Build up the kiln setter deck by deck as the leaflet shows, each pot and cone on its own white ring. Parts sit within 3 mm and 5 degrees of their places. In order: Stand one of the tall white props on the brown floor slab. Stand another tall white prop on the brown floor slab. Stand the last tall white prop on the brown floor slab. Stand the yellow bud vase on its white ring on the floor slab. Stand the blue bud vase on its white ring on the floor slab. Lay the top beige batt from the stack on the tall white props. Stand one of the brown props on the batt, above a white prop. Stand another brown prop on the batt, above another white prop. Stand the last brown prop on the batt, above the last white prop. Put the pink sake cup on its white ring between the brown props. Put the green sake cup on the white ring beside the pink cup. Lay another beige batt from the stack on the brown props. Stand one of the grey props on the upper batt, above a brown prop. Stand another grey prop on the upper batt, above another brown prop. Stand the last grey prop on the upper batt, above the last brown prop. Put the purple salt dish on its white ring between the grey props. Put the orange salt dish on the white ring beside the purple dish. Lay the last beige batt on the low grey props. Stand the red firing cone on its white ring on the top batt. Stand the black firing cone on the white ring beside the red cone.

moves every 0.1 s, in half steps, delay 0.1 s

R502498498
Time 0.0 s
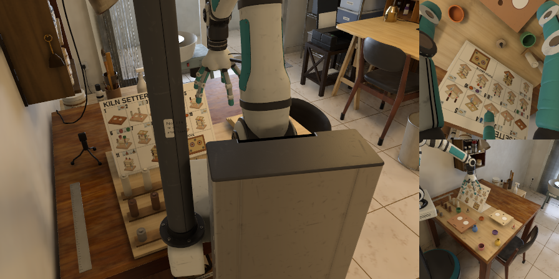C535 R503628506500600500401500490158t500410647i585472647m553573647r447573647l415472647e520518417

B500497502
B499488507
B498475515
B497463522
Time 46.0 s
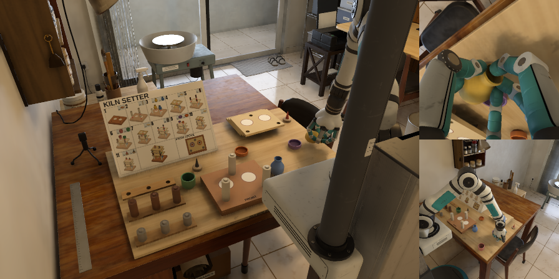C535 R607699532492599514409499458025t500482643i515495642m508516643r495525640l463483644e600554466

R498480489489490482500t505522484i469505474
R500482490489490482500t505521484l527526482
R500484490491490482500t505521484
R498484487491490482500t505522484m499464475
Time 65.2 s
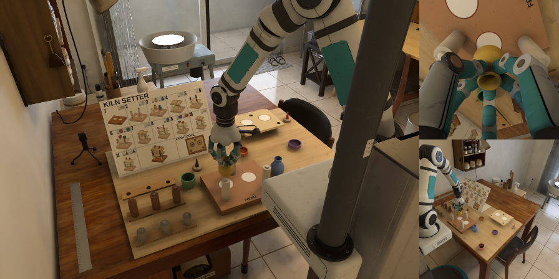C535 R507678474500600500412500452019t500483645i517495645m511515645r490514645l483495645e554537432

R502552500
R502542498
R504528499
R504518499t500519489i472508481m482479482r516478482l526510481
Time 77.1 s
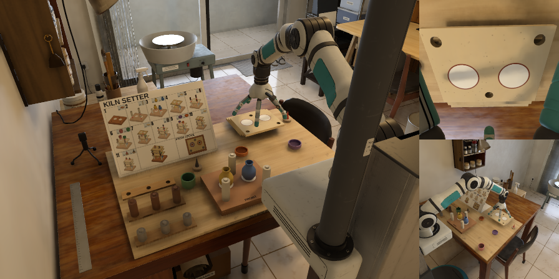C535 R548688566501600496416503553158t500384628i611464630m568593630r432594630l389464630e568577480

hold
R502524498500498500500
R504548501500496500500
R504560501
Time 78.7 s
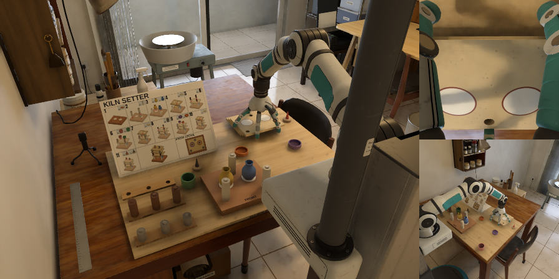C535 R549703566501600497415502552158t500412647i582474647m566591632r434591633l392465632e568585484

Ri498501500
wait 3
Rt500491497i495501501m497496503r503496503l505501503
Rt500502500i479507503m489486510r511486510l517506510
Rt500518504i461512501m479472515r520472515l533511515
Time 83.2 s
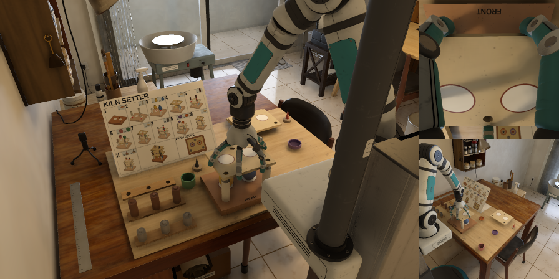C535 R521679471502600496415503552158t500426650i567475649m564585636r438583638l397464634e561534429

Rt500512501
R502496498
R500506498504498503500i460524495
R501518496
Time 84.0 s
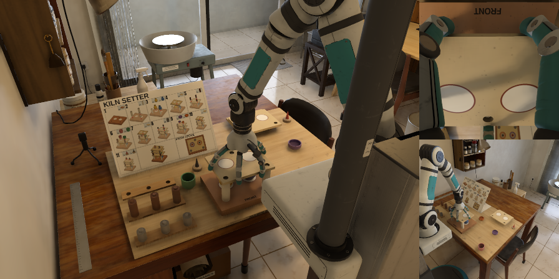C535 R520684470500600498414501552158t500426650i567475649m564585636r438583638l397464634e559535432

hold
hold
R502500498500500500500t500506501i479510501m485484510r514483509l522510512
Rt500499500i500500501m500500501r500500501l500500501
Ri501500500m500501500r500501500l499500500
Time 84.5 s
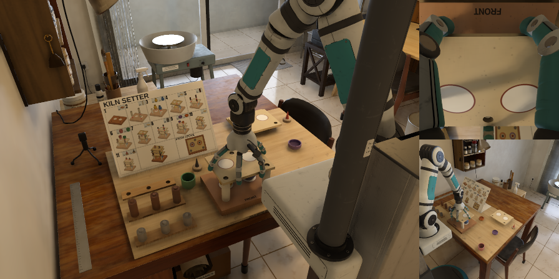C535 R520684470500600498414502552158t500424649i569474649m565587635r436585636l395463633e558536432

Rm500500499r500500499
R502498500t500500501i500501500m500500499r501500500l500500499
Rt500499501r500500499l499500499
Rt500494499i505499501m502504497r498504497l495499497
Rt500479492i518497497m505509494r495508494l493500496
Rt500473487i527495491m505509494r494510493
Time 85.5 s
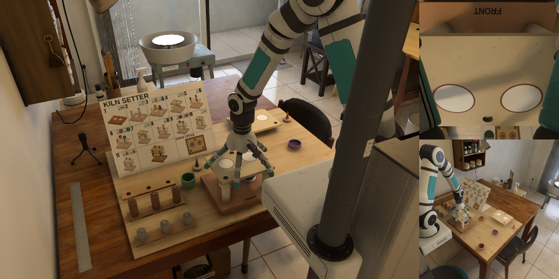C535 R520684471501600498414502551158t500387631i607465633m569595629r430596628l388463629e558536432

hold
Rt500498499
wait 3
R504484499t500504502i496501502m498497502r503496503l504501502
R504470499t500507506i492503505m495493505r505493506l508503505
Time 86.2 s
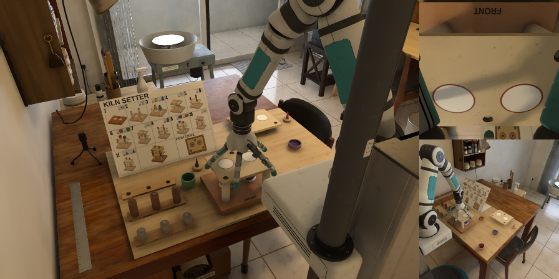C535 R520684471501600498414502551158t500383627i612463629m569595630r430596628l388463629e559535431

R502456498t500510508i490504507m494491507r507491507l510503507
R500448498t500511509i490503507m494491508r507491508l510503507
R496444497t500511508i490503507m493491507r507491507l510503507
R489446496t500511508i491503507m494492507r506492507l509503507
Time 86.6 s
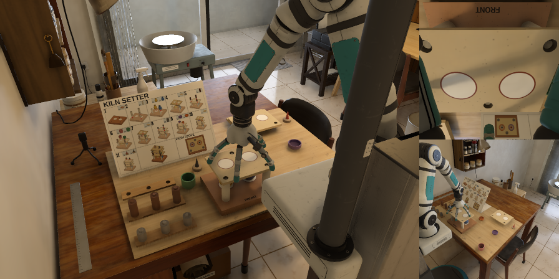C535 R520674470500600498414501552158t500395637i601467637m562585638r438586637l399467637e565531425

R471460493500502500500t500510507i490503506m494491506r506492506l509503506
R453476490500504500500t500510506i490503506m494491506r506492506l510503506
R443490488500504500500t500509504i489504505m493491504r506491505l511504505
R443498488500504500500t500508502i489504503m493491502r507491503l511504503
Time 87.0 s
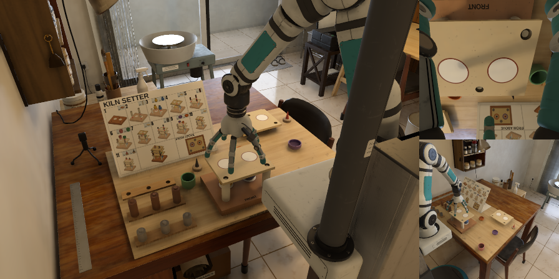C535 R512667469501600498415501553158t500408646i589471644m554574645r445576644l410471644e564531423

R443504488500504500500t500506501i491503502m494492501r506491502l510503502
R443506488502506502500t500504499i491503500m494492500r506492500l509503500
R444508486502506502500t500503500i491503500m494492500r506492500l509503500
R444510486500504502500t500505500i490503500m494492500r506492500l509503500
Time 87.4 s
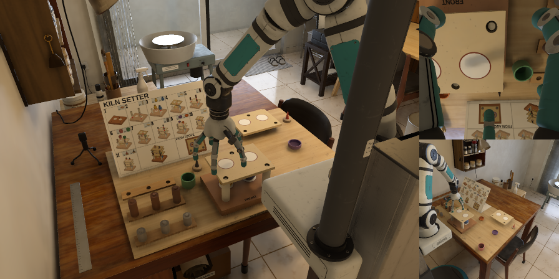C535 R500668466501600499417501556145t500416647i576475647m546563647r453565647l424475647e556534424

R443512488500504502500t500507500i490503500m494492500r506492500l510503500
R445512489502506502500t500509500i490503500m494491500r506491500l510503500
R445514487502506500500t500510500i490503500m493491500r506491500l511504500
R445514487t500509500i489504500m493491500r507491500l511504500
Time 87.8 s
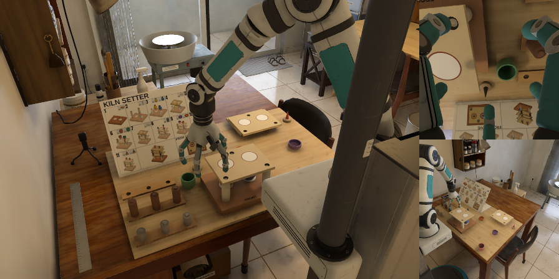C535 R487671464500600500420500559122t500425647i564479647m538553647r461554647l436479647e548538426

R445516487500504502500t500509500i489504500m493491500r507491500l511504500
R447518487500506502500t500509500i489504500m493491500r507491500l511503500
R447518487t500509500i489503500m493490500r507490500l511503500
R449518487502504502500t500509500i489503500m493490500r507490500l511503500
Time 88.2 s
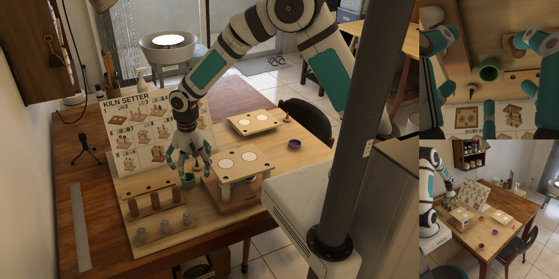C535 R475675461501600500422501562096t500437647i551484647m530542647r469543647l449483647e539543427

R455520490t500509500i489504500m493490500r507490500l511504500
R463520492t500510500i489504500m493491500r507491500l511504500
R475516494500502500500t500510500i489504500m493491500r507491500l511504500
R485512495t500511500i490503500m497495500r503495500l510503500
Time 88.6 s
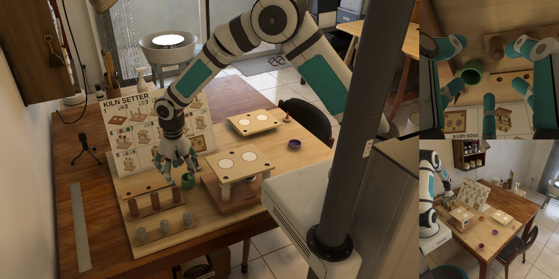C535 R465680459500600500423500563069t500449647i538488647m522531647r477532647l462488647e533548427

R494508497t500511500i495502500m497496500r503495500l505502500
Rt500511500i496501500r502496500l504501500
R502498498
Rt500506500
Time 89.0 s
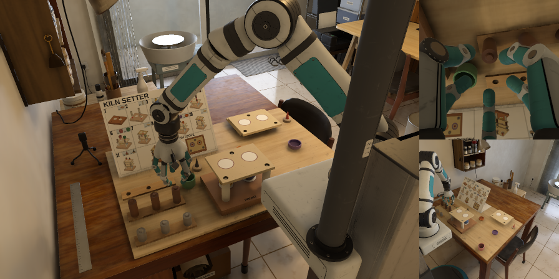C535 R464682459500600500423500564051t500463647i531490647m518526647r481526647l469490647e532549428

Rt500503499i497501499m498497499r502497499l503501499
Rt500506498i491503497m495493497r506493497l509503497
R502514498t500502500i501500500m501500500r500501500l499500500
R502542498500500502500i503499501m502502501r499502501l497499501
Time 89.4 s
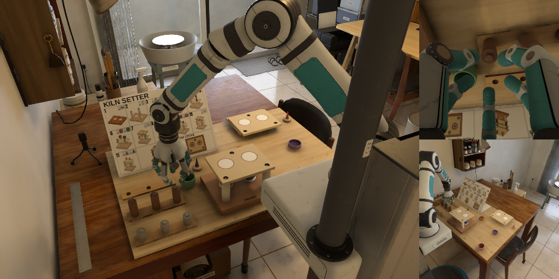C535 R464682459500600500423500564040t500469646i525492645m515522645r484521645l475492645e531550428

R502564498
R502568500
R502558498t500504500i496501500m498497500r502497500l504501500
R504540499t500507500i493502500m495494500r504494500l507502500
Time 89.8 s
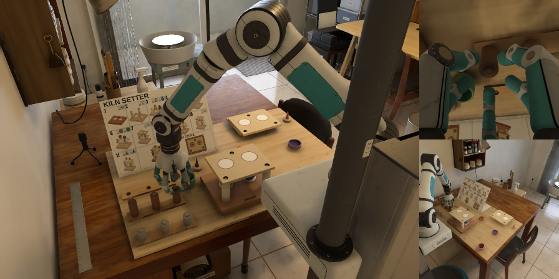C535 R463695459500600500423500564045t500469647i529491647m518524647r482524647l471490647e525557431

R502520498t500510500i490503500m494492500r506492500l510503500
Rt500506500i495502500m497496500r503495500l505502500
Rt500506500i494502500m497495500r503495500l506502500
Rt500504498i494502497m496495497r504495497l506502497
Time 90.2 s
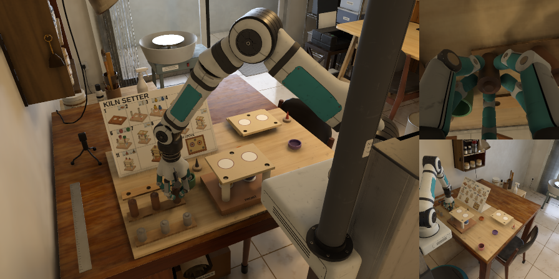C535 R464699459500600500423500564028t500478647i521493647m513518647r487517647l479493647e524559431

Rt500510495i486505493m491488493r509488493l514505493
Rt500515491i479507487m487482487r513482487l521507487
Rt500514492i481506488m488483488r512483488l519506488
Rl518506489
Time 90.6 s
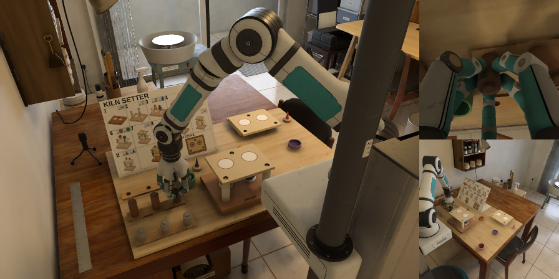C535 R463699459500600500423500564022t500481646i518494646m511515646r489515646l482494646e524559431

Ri481506488r512484488l518506489
Rt500514492i480506487m488483487r513483487l519506488
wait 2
Rt500515491i479507487m487482487l520507487
Rr513482486
hold
R504496499t500516491i478507486m487481486l521507487
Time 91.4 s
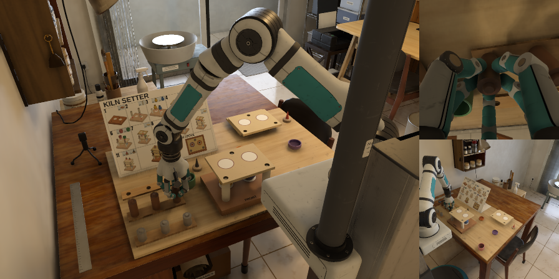C535 R463699459500600500423500564022t500481646i518494646m511515646r489515646l482494646e524559431

Ri477507486r514481486l522507486
Rr514481485
R502494498
R502476498
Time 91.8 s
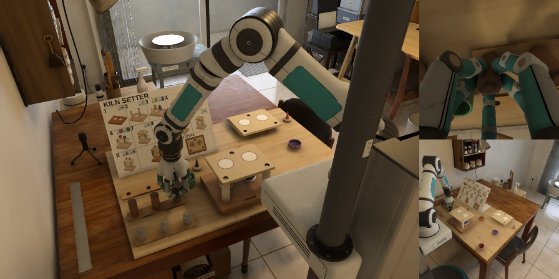C535 R464699459500600500423500564022t500481646i518494646m511515646r489515646l482494646e524558431

R504452499
R512426500
R522412502
R542410505
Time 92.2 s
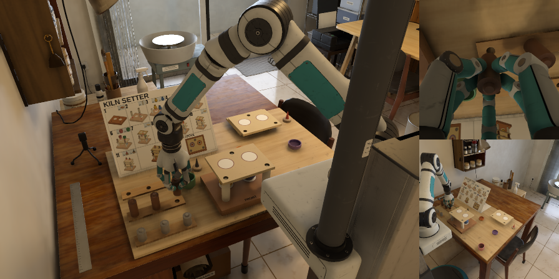C535 R466685459499600500423499564022t500481646i518494646m511515646r489515646l482494646e531550428

R561418509
R579430512
R587440513
R595452512
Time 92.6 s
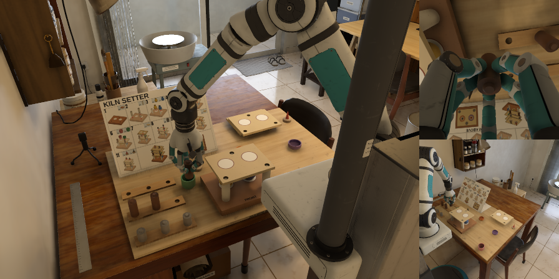C535 R481670461499600500423499564021t500481646i518494646m511515646r489515646l482494646e547538425

R599460513
R601466513
R601470513
R603476514
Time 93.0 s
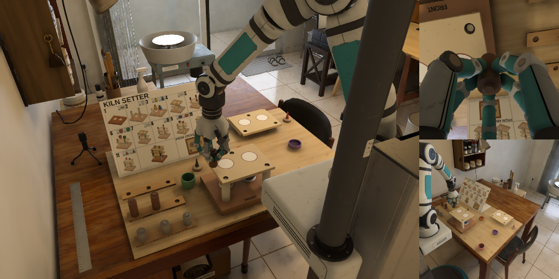C535 R502663464499600500423499564021t500481646i518494646m511515646r489515646l482494646e563531420

R605480514
R605484514
R605486514
R605490514
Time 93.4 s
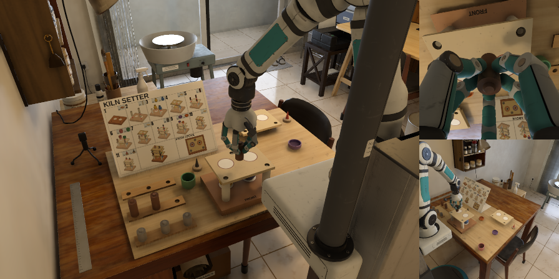C535 R524660467499600500423499564021t500481646i518494646m511515646r489515646l482494646e576527414

R601492515
R583494512
R559496508
R534498506
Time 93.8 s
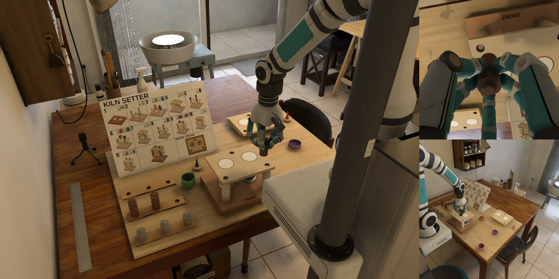C535 R541658470499600500423499564021t500481646i518494646m511515646r489515646l482494646e583526408

hold
hold
hold
hold
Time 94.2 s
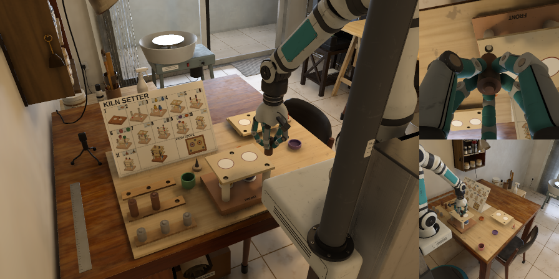C535 R542658470499600500423499564021t500481646i518494646m511515646r489515646l482494646e583526408

hold
R502500500
hold
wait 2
R502528500
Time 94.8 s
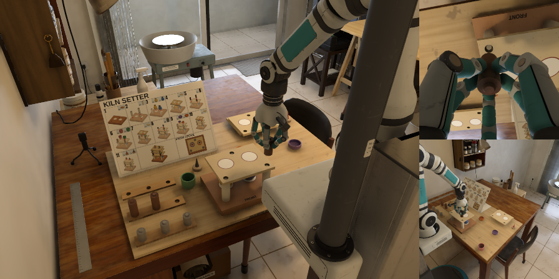C535 R542659470500600500423500564021t500481646i518494646m511515646r489515646l482494646e583526408

R502554502498500500500
R502554500
R502536500i477506486m488480486r513481486l521506487
R504524499
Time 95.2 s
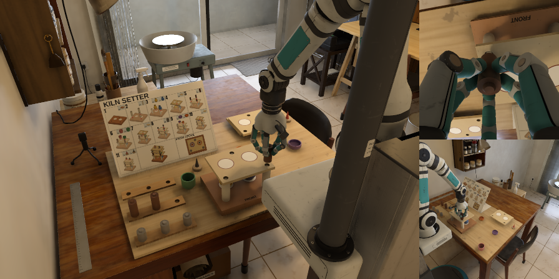C535 R542668470500600499423501564021t500481646i518494646m511515646r489515646l482494646e577527417

R504518499
hold
hold
R502502500
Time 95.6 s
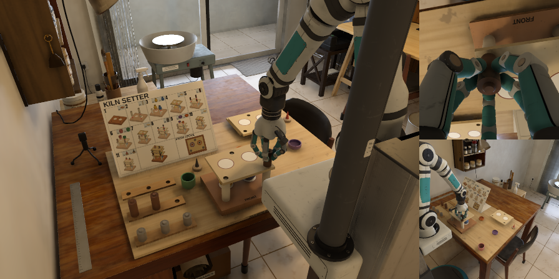C535 R542671470500600499423500564021t500481646i518494646m511515645r489514645l482494646e576528419

hold
Rt500512494i482505490m490485491r510486491l516505491
Rt500504498i494502497m497495497r504495497l506502497
R502500500t500499500i501500500m500501500r500501500l499500500
hold
Rm500501500r499500500
Rt500500499i500500499r499500500l499500500
Rt500497500i502499500m502502500r498502500l497499500
Rt500494500i506498500m504505500r496506500l494498500
Rt500493500i507498500m504506500r496506500l494498500
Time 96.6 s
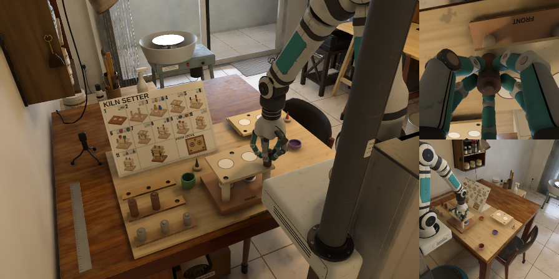C535 R542671471500600499423500564028t500477646i522493646m513517646r487517646l479493646e576528419

Rt500497500i504499500
R502498498i502500501l498500501
hold
hold
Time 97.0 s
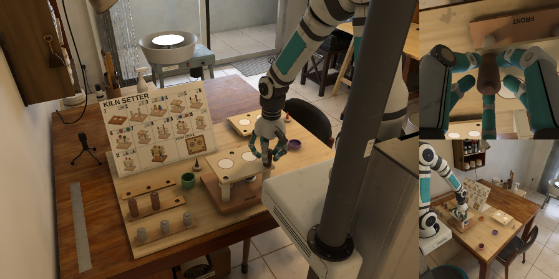C535 R542671470500600499423500564040t500472646i527491647m517523646r483522646l474491647e576528419

R502466500t500497501i502499500m501502501r499503501l497499500
R496436499m502502501r498503501
R465428492i502499500
R430442484500502500500m501501500r499501500
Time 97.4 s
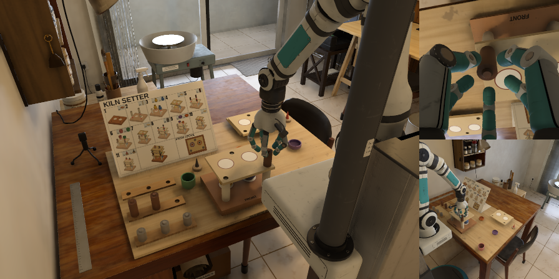C535 R539661470500600500423500564045t500470647i529490647m518524647r482524647l471491647e580526411

R402468481
R392492479
R390510477498502502500
R390516477
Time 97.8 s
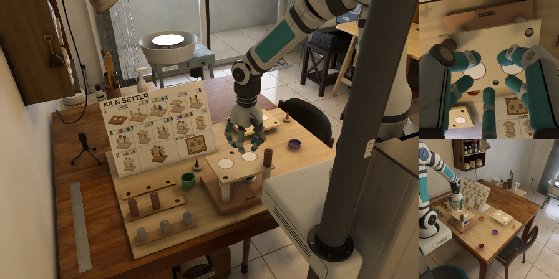C535 R517658466500600500424500565045t500470647i529490647m518525647r482525647l471491647e573527414

R392520477500502502500
R392524477500502502500
R392528477500504502500
R392530479
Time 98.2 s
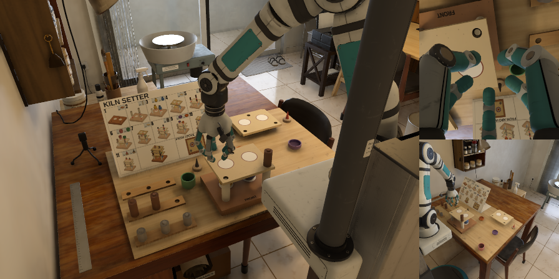C535 R493663461501600500425501566045t500470647i529490647m518525647r482525647l471491647e558532420

R394534480500502502500
R396536478500502502500
R396536478
R396538478500502502500
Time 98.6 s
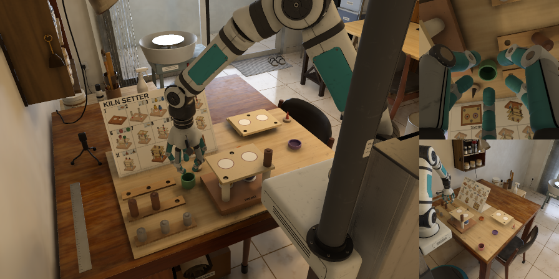C535 R470670456501600500426501567045t500470647i529490647m518525647r482525647l471491647e541541424

R398542480
R404544481502502502500
R423540485
R447532487
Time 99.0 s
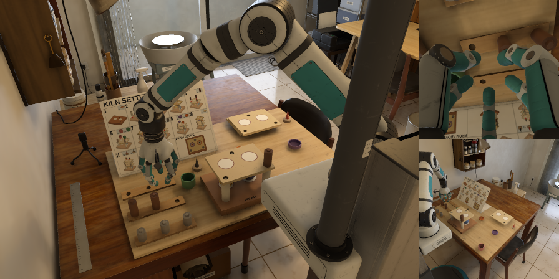C535 R450679452501600500427501568045t500470647i529490647m518525647r482525647l471491647e526554424

R475518494
R492506499
hold
hold
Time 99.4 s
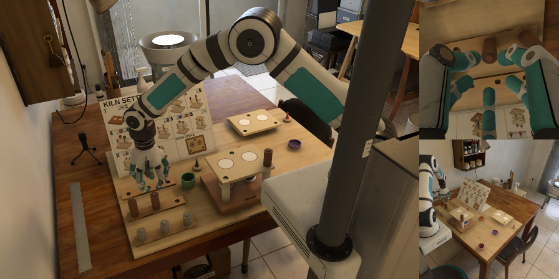C535 R446682452500600500427500568045t500470647i529490647m518525647r482525647l471491647e523557425

R502528498
R502556498
R502572498498500502500
R502566498t500503500i498501500m499498500r501499500l502501500
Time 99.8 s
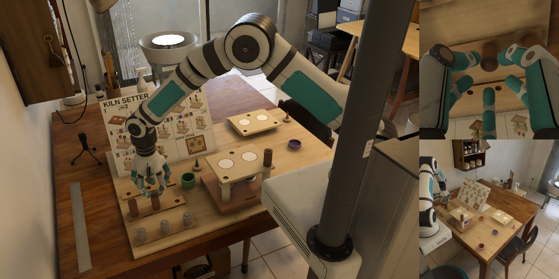C535 R446692452500600500427500568045t500470647i529490647m518525647r482525647l471491647e519562426

R504548499t500506500i495502500m496496500r503496500l505502500
R504528499t500509500i492503500m495493500r505493500l508503500
R504512499t500506500i495502500m495494500r507491500l510503500
Rt500506500i494502500m497495500r504495500l505502500
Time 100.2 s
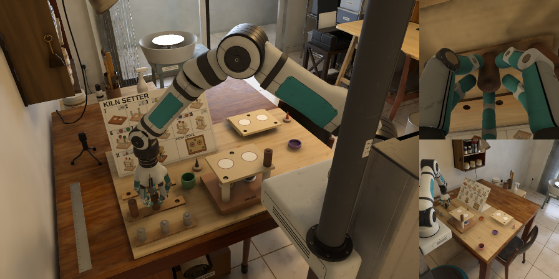C535 R446699452500600499427500568030t500478647i523493647m514519647r486519647l478493647e517566427

Rt500502499l503501499
R502498500t500507497i491503496m495493496r505493496l508502496
Rt500512494i485505491m490487491r509487491l515505492
Rt500513494i483505490m489485490r511485490l517505491
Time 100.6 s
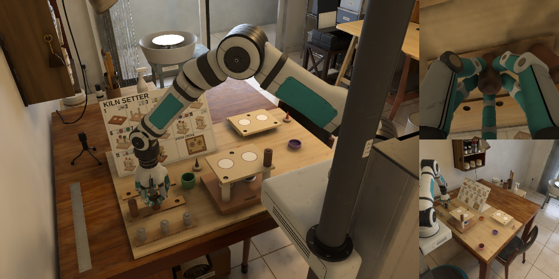C535 R446700452499600499427500568023t500481646i519494646m512516646r488516646l482494646e517566427

Rt500512494i485505491m490486491l515505491
hold
Rr510487491
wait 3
R502496498
hold
hold
R502496498
hold
hold
